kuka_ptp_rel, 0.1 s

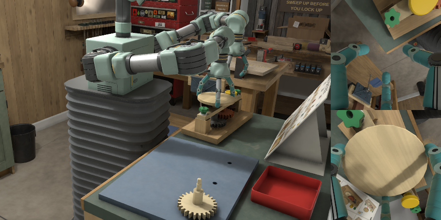R joints 101 7 -85 97 -117 117 123, 428 48 145, 0 0 -100, -32 95 0, 142, tips 0 -81 146, 69 38 146, -68 38 146. L joints 123 57 -106 110 -109 118 -89, 429 307 190, 0 0 -100, -20 -98 0, 70, tips 0 43 147, 37 -21 147, -37 -21 147. Torso joints 332. Base. Camera 732 -1208 565, -36 86 -35, 92 40 4

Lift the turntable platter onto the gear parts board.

R: PTP_REL {A1 0.77, A2 0.00, A3 0.30, A4 -0.28, A5 0.51, A6 0.50, A7 -0.42}
R: GRIP(126.9)
R: SET_thumb({thumb_x 0.0, thumb_y -1.6, thumb_z 0.1})
R: SET_index({index_x 2.4, index_y 1.3, index_z 1.1})
R: SET_middle({middle_x -2.5, middle_y 1.1, middle_z 1.3})
L: PTP_REL {A1 -0.62, A2 -0.80, A3 0.42, A4 0.00, A5 0.21, A6 -0.51, A7 1.07}
L: GRIP(69.9)
